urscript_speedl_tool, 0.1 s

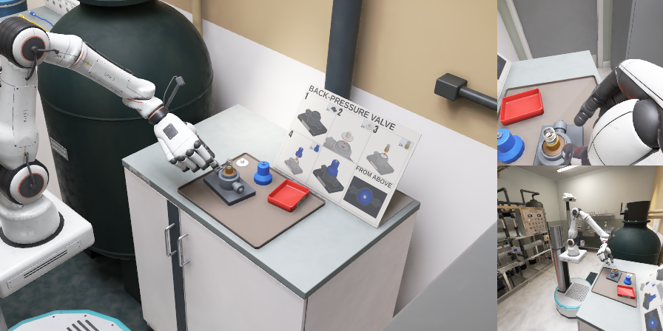R -91 1066 1490, 60 77 21, 33 0 -94, 16, tips 22 40 176, 22 92 177, 9 62 105, -14 57 93, -30 56 84. Camera 2055, 1 59 81, 100 -2 0

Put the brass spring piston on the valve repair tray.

speedl(in_tool([0.028, -0.008, 0.101, 0.00, 0.00, 0.00]), a=5)
rq_move(224)
set_thumb([-0.004, 0.025, 0.001])
set_index([0.001, -0.028, 0.002])
set_middle([0.000, 0.000, 0.000])
set_ring([0.000, 0.000, 0.000])
set_little([0.000, 0.000, 0.000])
